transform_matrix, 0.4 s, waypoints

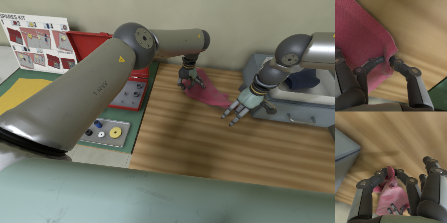R 476 -284 72, 0 0 -100, -67 74 0, 0, tips 0 -15 146, 23 77 145, 0 3 147, -23 77 145. L 648 -36 18, 0 1 -100, -25 97 1, 9, tips 0 5 145, 23 -103 129, 0 -23 145, -23 -103 129. Base. Camera 122 5 585, 53 6 -85, 11 -99 0
right matrix: -0.743 -0.669 0.002 0.476 -0.669 0.743 0.005 -0.284 -0.005 0.002 -1.000 0.072; gripper: 0.000; thumb: 0.000 -0.015 0.146; index: 0.023 0.077 0.145; middle: 0.000 0.003 0.147; ring: -0.023 0.077 0.145
left matrix: -0.968 -0.249 0.001 0.648 -0.249 0.968 0.006 -0.036 -0.002 0.005 -1.000 0.018; gripper: 0.009; thumb: 0.000 0.005 0.145; index: 0.023 -0.103 0.129; middle: 0.000 -0.023 0.145; ring: -0.023 -0.103 0.129
base: 0.000 0.000 0.000

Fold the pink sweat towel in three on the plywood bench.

right matrix: -0.743 -0.669 0.002 0.477 -0.669 0.743 0.005 -0.284 -0.005 0.002 -1.000 0.072; thumb: 0.000 0.021 0.124; middle: 0.000 -0.042 0.109
left matrix: -0.968 -0.252 -0.002 0.648 -0.252 0.968 0.015 -0.034 -0.002 0.015 -1.000 0.013; gripper: 0.000; thumb: 0.000 -0.024 0.124; index: 0.023 -0.094 0.136; middle: 0.000 0.022 0.119; ring: -0.023 -0.094 0.137
